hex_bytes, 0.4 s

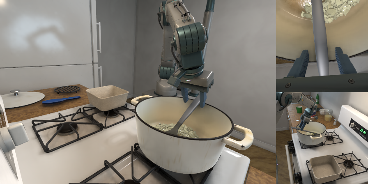R 207 170 464, 33 89 32, -71 1 70, 50. Camera 337, 1 30 95, 100 -5 0

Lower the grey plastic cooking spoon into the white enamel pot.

5A78A44C47EF7F380B8C1
